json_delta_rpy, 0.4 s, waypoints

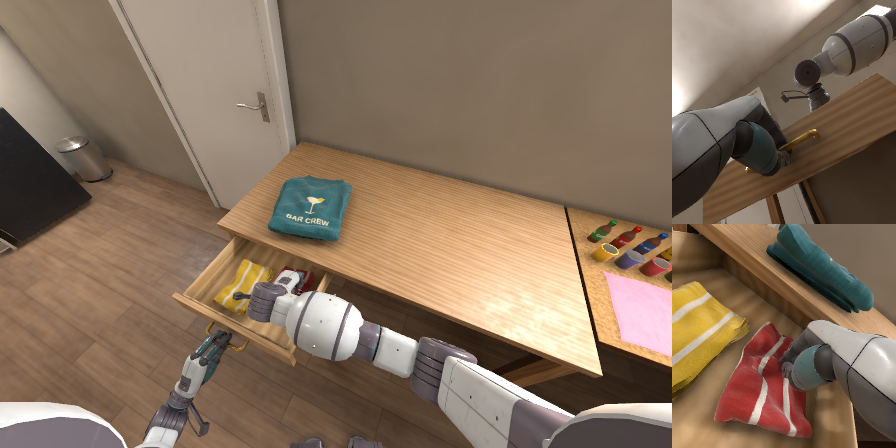R 498 167 708, 1 -1 -100, 95 -32 1, 4, tips 23 75 143, 29 95 160, 6 105 155. L 349 352 717, 88 -40 -25, -23 10 -97, 0, tips 21 -49 152, 28 -61 153, 7 -58 151. Base. Head 0 49. Camera 105 0 1546, 66 0 -75, 0 -100 0

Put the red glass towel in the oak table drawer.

{"right": {"position": {"x": -0.2, "y": -0.7, "z": -1.1}, "rotation": {"roll": 0.0, "pitch": 0.1, "yaw": 0.0}, "grip": 0.04, "thumb": {"thumb_x": 1.5, "thumb_y": 4.4, "thumb_z": -2.7}, "index": {"index_x": -0.1, "index_y": 12.0, "index_z": -1.2}, "middle": {"middle_x": 0.0, "middle_y": 4.1, "middle_z": -0.8}}, "left": {"position": {"x": -1.6, "y": 1.3, "z": 1.8}, "rotation": {"roll": 0.2, "pitch": 0.3, "yaw": 0.0}, "thumb": {"thumb_x": 4.1, "thumb_y": -28.1, "thumb_z": -12.1}, "index": {"index_x": 0.7, "index_y": 14.0, "index_z": -6.4}, "middle": {"middle_x": 0.3, "middle_y": 1.5, "middle_z": -1.2}}}
